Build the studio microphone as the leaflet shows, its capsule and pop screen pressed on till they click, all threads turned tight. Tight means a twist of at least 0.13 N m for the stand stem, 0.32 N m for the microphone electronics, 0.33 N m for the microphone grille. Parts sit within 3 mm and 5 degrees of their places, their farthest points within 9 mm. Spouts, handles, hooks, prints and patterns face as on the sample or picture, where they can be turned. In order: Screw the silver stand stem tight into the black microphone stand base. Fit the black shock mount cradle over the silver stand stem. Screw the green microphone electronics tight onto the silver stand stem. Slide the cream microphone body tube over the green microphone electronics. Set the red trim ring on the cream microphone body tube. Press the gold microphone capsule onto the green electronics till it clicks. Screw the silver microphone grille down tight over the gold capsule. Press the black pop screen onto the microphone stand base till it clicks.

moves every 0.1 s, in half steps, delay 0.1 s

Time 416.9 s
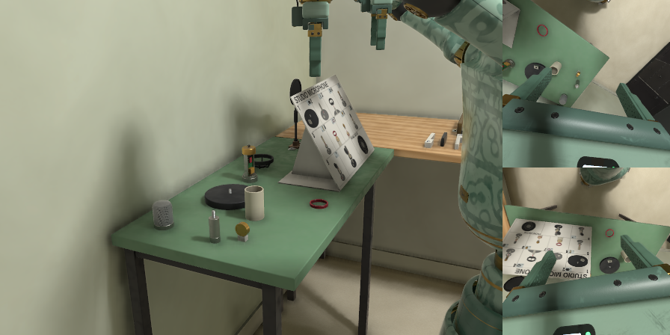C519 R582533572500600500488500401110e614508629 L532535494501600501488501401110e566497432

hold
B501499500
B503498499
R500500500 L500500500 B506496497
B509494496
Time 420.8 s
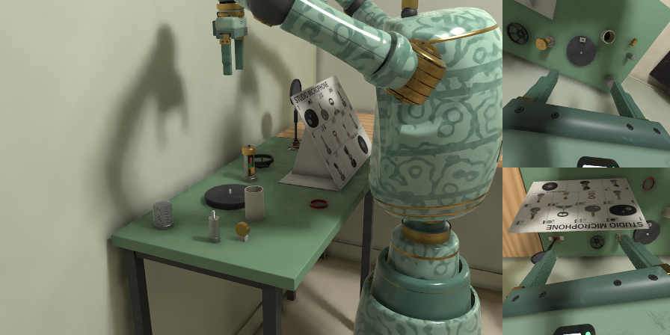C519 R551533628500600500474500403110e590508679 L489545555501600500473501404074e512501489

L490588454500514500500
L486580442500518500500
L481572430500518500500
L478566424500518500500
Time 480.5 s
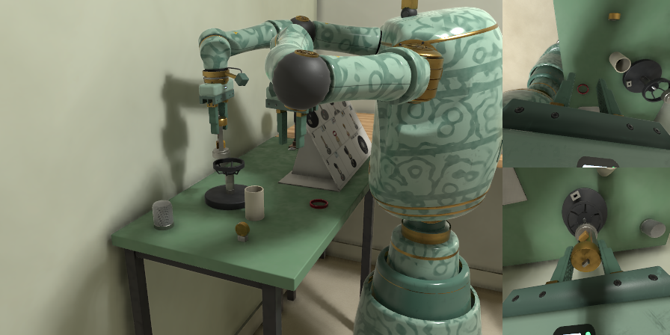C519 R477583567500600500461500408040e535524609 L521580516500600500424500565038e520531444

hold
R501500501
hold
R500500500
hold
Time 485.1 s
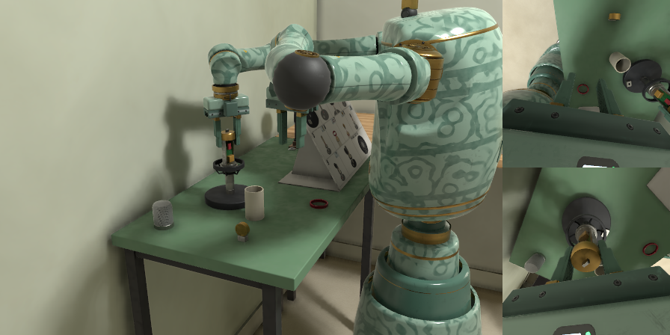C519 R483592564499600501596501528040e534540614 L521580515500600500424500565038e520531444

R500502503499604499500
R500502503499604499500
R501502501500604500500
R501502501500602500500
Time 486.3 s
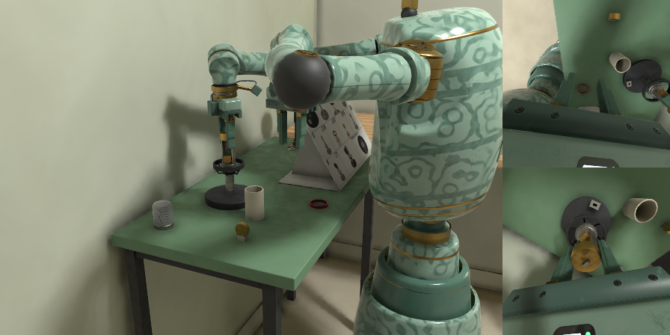C519 R482592564499600501540501409045e535546612 L521580515500600500424500565038e520531444

R503498500
R503498500500492500500
R500498500500456500500
R500498500500418500500
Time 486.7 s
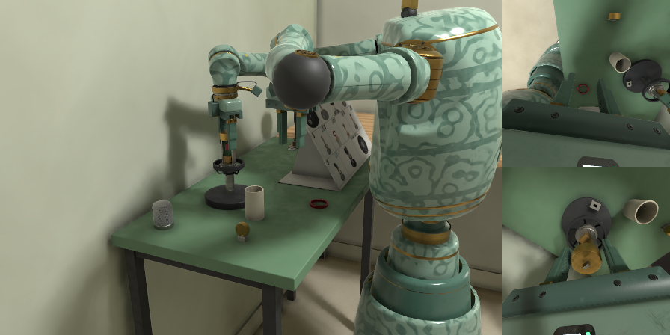C519 R482592564500600501543501410053e535546613 L521580515500600500424500565038e520531444

R501500501500402500500e498490504
R501498501500400500500
R501498499500398500500
R501498499500398500500
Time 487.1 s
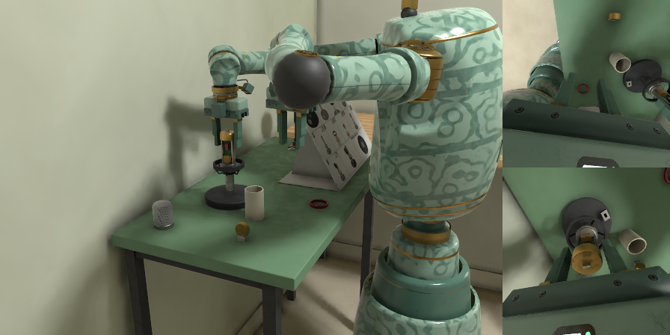C519 R482592565499600501590501457053e534543613 L521580515500600500424500565038e520531444

R500498500500398500500
R500500500500398500500
R500500500500398500500
R501498501500398500500
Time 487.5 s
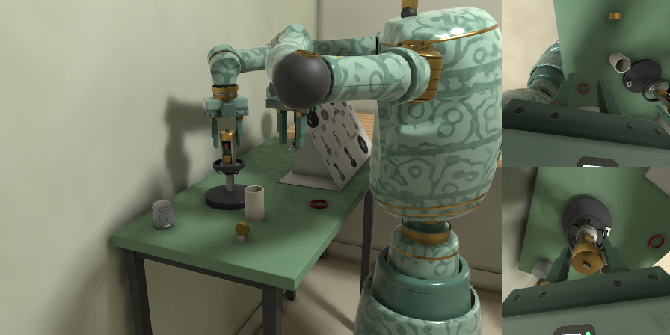C519 R482592564499600501594500534053e534540614 L521580515500600500424500565038e520531444

R503498500500398500500
R501498499500398500500e500494500
R500500500500398500500
R500500500500398500500
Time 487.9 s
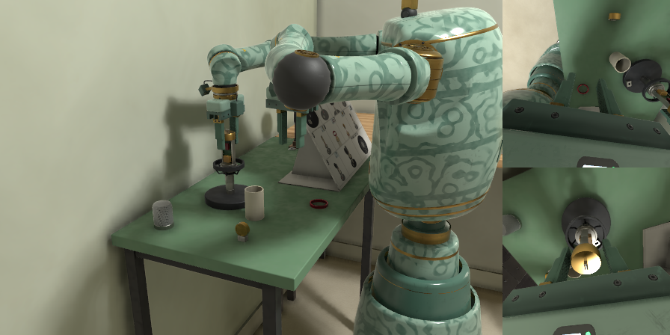C519 R482592564499600501543500590053e534537614 L521580515500600500424500565038e520531444

R500498500500398500500
R501498499500398500500
R503498500500398500500
R501498501500398500500
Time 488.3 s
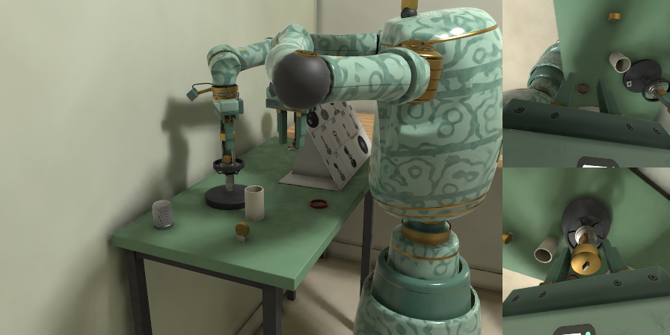C519 R482593564500600501467499594053e534534613 L521580515500600500424500565038e520531444

R501498501500398500500
R500498500500398500500
R500498500500398500500
R500500500500398500500
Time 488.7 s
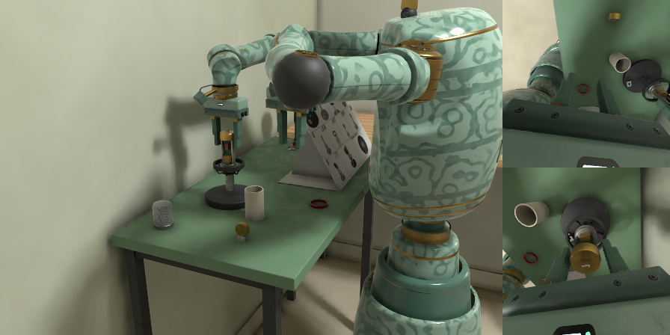C519 R482592564500600501410499543053e534532613 L521580515500600500424500565038e520531444

R500500500500398500500
R501498501500398500500
R503498500500396500500
R501500501501398499500
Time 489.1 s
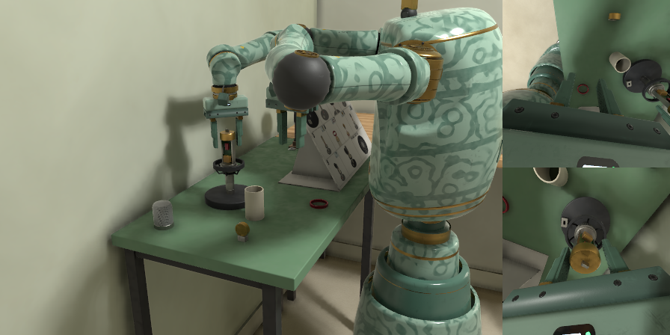C519 R482592564500600500406500467053e535530613 L521580515500600500424500565038e520531444

R500500500501398499500e502500496
R500498500500398500500
R501498499500398500500
R501498499500404500500
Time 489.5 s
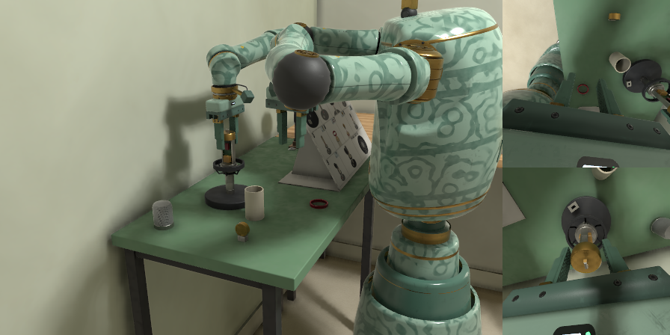C519 R482592565500600501457501410053e535529612 L521580515500600500424500565038e520531444

R500498500500440500500
hold
hold
R503500500500500500478
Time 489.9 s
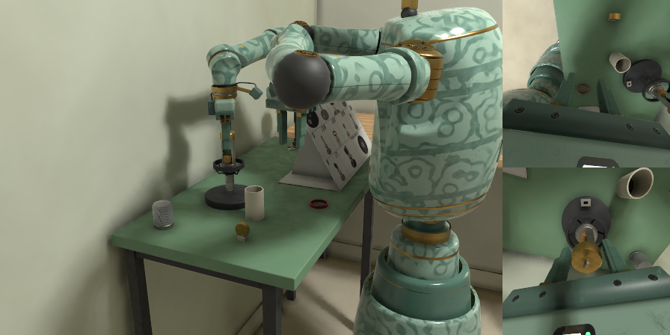C519 R482592565500600501501501400053e535528612 L521580515500600500424500565038e520531444

hold
hold
hold
R501500501500508500500
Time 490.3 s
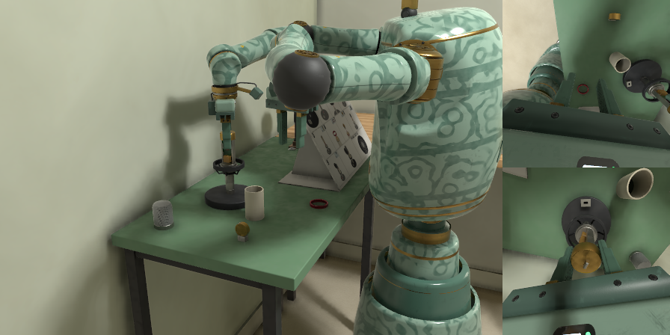C519 R482592564500600501502501400040e535528612 L521580515500600500424500565038e520531444

R501500501500546500500
R501500501500586500500
R500500500500604500500
R500500500500606500500
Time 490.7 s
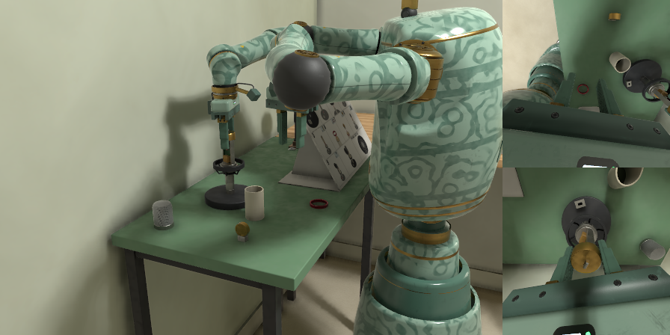C519 R482592564500600501468501405040e535528612 L521580515500600500424500565038e520531444

R500500500499606501500
R500500500499608501500e498514507
R500500500500608503500
R500500500500606503500
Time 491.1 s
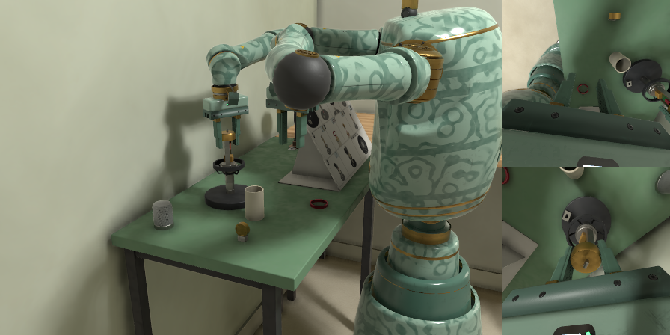C519 R483592565500600501409501459040e535530612 L521580515500600500424500565038e520531444

R500500500499606501500
R499500499500608503500
R499500499500606503500
R497500500500606503500
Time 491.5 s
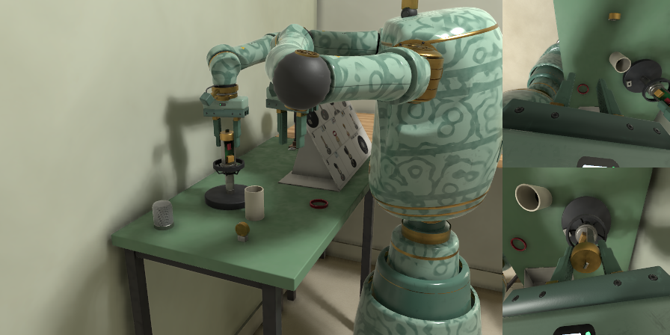C519 R483592565500600501408500538040e534532613 L522580515500600500424500565038e520531444

R497500500501606501500e500516503
R497500500501608501500
R497500500501608501500
R499500501501606501500
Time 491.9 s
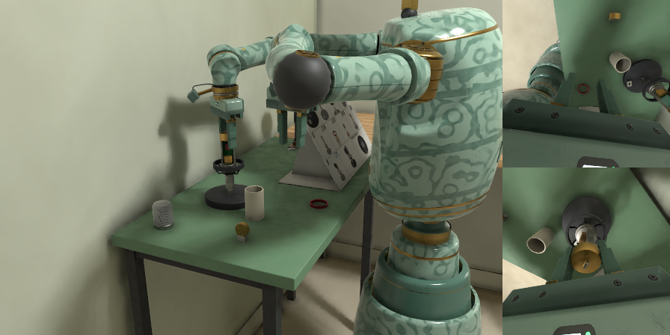C519 R483592564501600500465500594040e534535613 L522580515500600500424500565038e520531444

R499500501501606501500
R499500501501606501500
R499500501501606501500
R499500501503608500500
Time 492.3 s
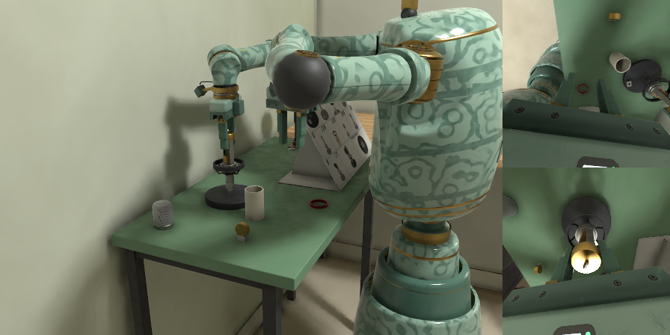C519 R483592564500600500544500590040e534537614 L522580515500600500424500565038e520531444

R499500501503608500500e502518496
R500500503500606500500
R500500503500606500500
R500500503501606499500
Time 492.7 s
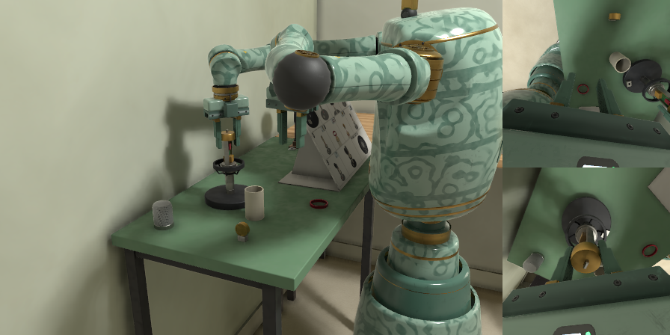C519 R483592564499600500596501530040e534540614 L521580515500600500424500565038e520531444

R500500503500608500500
R501500501500608500500
R501500501500606500500
R501500501500600500500
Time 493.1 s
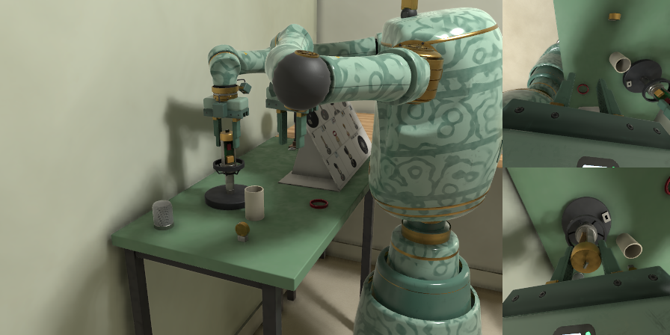C519 R482593564499600501587501450040e534543613 L521580515500600500424500565038e520531444

R501500501500562500500
hold
R501500501500502500500
hold
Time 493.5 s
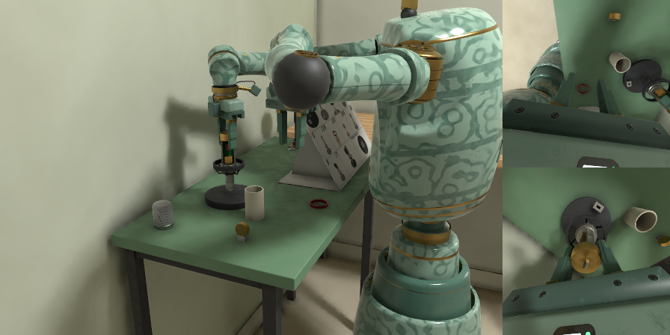C519 R482593564500600501554501416040e534545613 L521580515500600500424500565038e520531444

R501500501500500500513
hold
hold
hold
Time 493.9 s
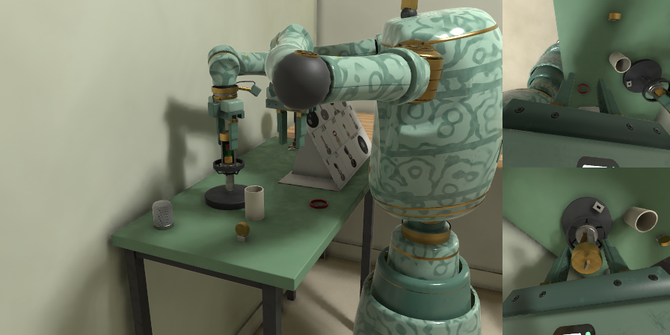C519 R482593565500600501554501416053e534545613 L521580516500600500424500565038e520531444

R503500500500492500500
R503500500500454500500
R500498500500414500500e500492500
R500498500500396500500
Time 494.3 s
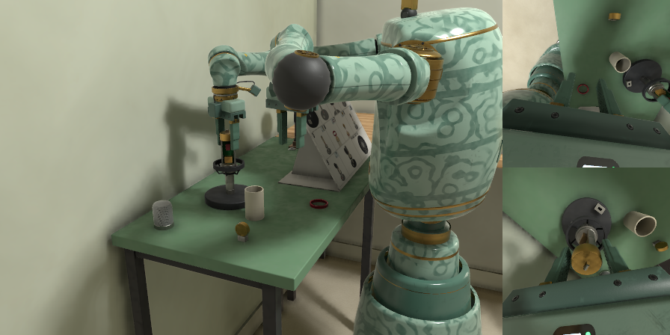C519 R483593565500600501566501425053e534545613 L521580515500600500424500565038e520531444

R501498499500394500500
R500498500500394500500
R500498500500392500500
R501500501500392500500
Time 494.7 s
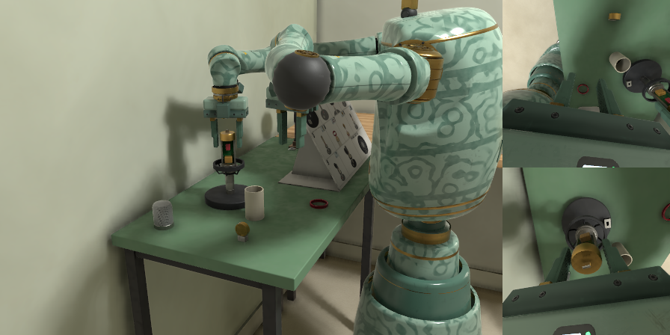C519 R482593564500600501600501495053e534541613 L521580515500600500424500565038e520531444

R501498501500394500500
R501498499500394500500
R501498499500392500500
R500498500500392500500
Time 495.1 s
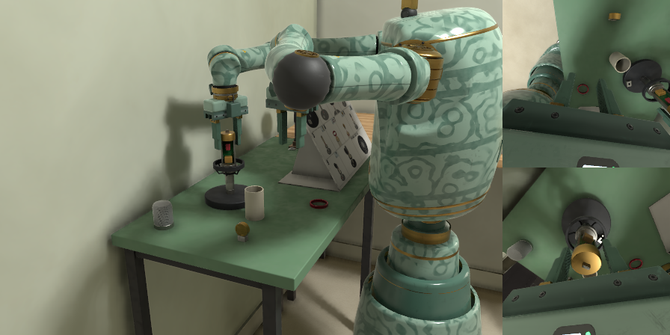C519 R482593565499600501572500570053e534538614 L521580515500600500424500565038e520531444

R500500500500394500500
R500500500500394500500
R501498501500392500500e499496499
R500498500500392500500
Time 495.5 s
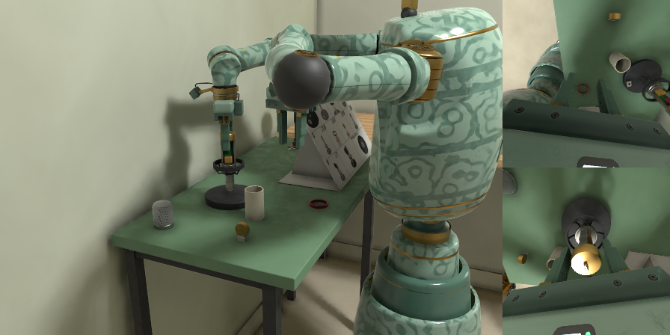C519 R482593564500600501498499600053e534535614 L521580515500600500424500565038e520531444

R500500500500394500500
R501498499500394500500
R501498499500392500500
R501500501500392500500
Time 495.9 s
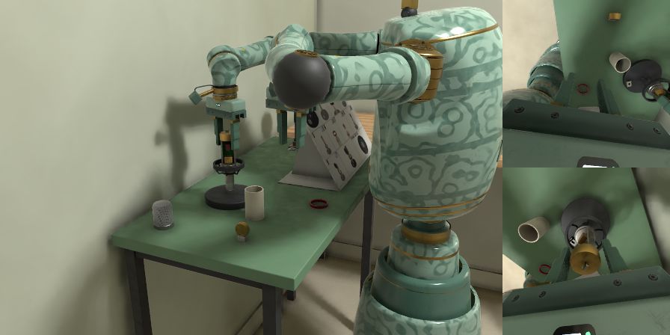C519 R482593564500600501425499566053e534533613 L521580515500600500424500565038e520531444

R501498501500394500500
R501498501500394500500
R500498500500392500500
R500498500500392500500
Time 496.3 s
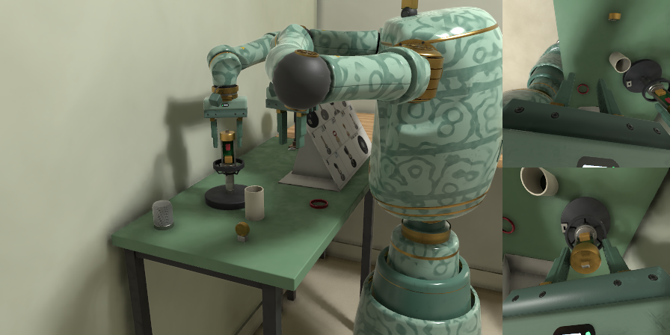C519 R482593565500600501400500491053e535531613 L521580515500600500424500565038e520531444

R501498499501394499500
R500500500501394499500
R500500500500394500500
R503498500500392500500
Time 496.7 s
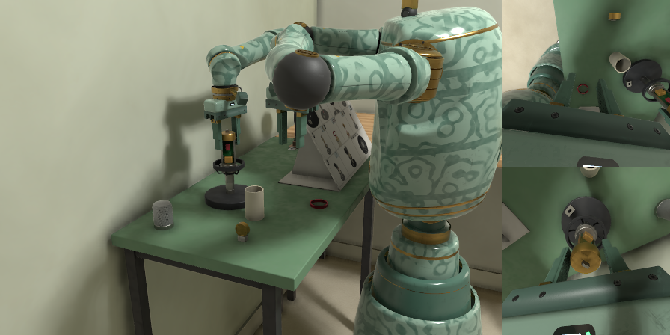C519 R482593564500600501439501421053e535529612 L521580515500600500424500565038e520531444

R503498500500400500500
R500498500500438500500
R500500500
hold
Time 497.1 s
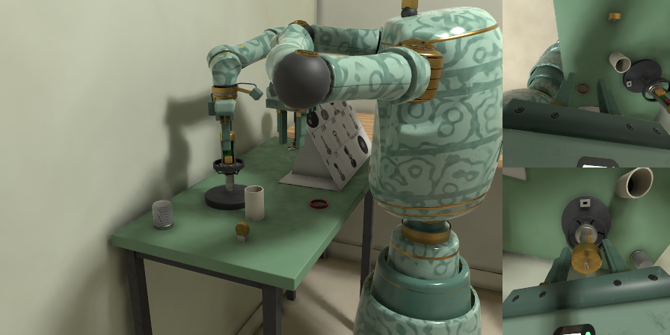C519 R482593564500600501502501400053e535527612 L521580515500600500424500565038e520531444

R503500500500500500478
hold
hold
hold
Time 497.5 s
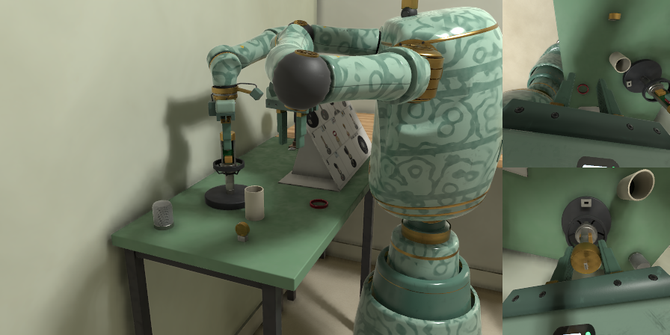C519 R482593564500600501503501400040e535527612 L521580515500600500424500565038e520531444

R500498500500508500500
R500498500500546500500e499510501
R501498501500586500500
R501498501499604501500
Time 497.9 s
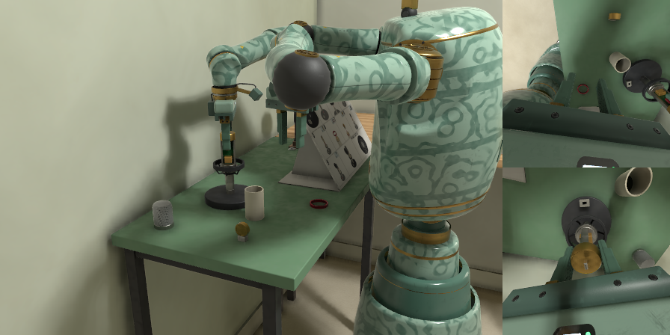C519 R482593564500600501488501401040e535528612 L521580515500600500424500565038e520531444

R500498500499606501500
R500498500500606500500
R500498500499606501500
R500498500500608503500
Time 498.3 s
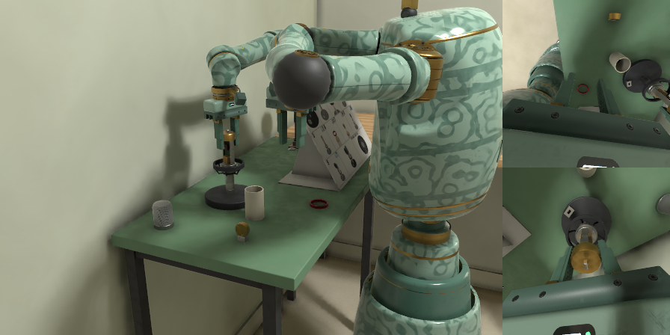C519 R482593565500600501420501439040e535530612 L521580515500600500424500565038e520531444

R500498500500608503500
R499498499500606503500
R499500499500606503500e499512501
R499500499500606503500
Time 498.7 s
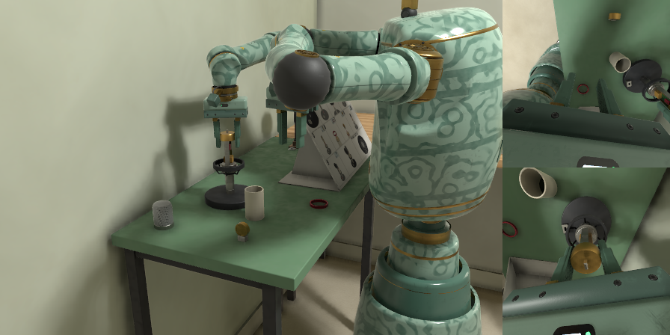C519 R483593565501600501401500517040e534531613 L521580515500600500424500565038e520531444

R497500500500606503500
R497500500500606503500
R497500500501608501500
R497500500501608501500e500516503
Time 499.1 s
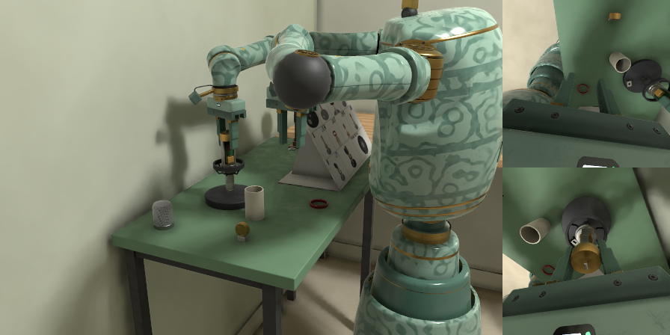C519 R483593564501600500444500583040e534533613 L522580515500600500424500565038e520531444

R499500501501606501500
R499500501501606501500
R499500501501608501500
R499500501501608501500
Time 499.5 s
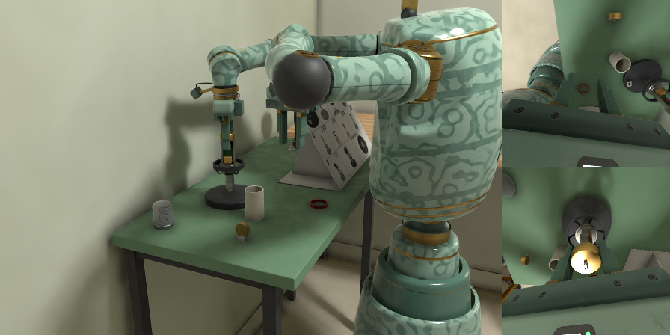C519 R483593564500600500523500597040e534536614 L522580515500600500424500565038e520531444

R499500501503606500500
R499500501501606499500
R500500503501606499500e502518496
R500500503501606499500
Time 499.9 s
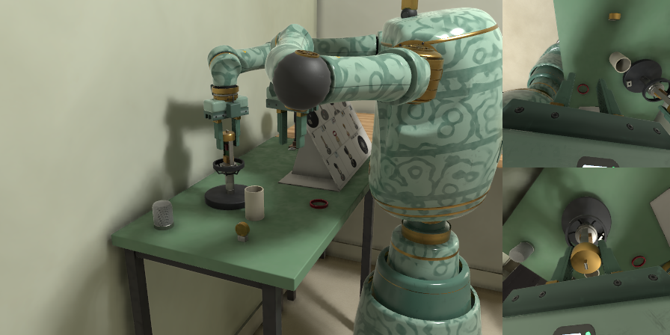C519 R483593564499600500587500550040e534539614 L522580515500600500424500565038e520531444

R500500503500608500500
R501500501500608500500
R501500501500606500500
R501500501500606500500
